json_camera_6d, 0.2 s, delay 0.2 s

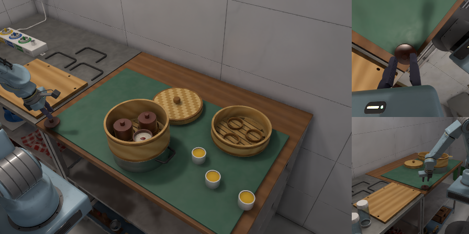R -497 -9 1193, 33 65 68, 19 66 -73, 29. Camera 865, -3 -73 -68
{"arm": {"position": [-0.497, -0.009, 1.193], "rotation": [0.923, -0.372, -0.096, 0.190, 0.659, -0.728], "gripper": 0.029}}

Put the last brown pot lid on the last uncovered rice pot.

{"arm": {"position": [-0.507, -0.003, 1.204], "rotation": [0.920, -0.385, -0.078, 0.215, 0.660, -0.720], "gripper": 0.029}}
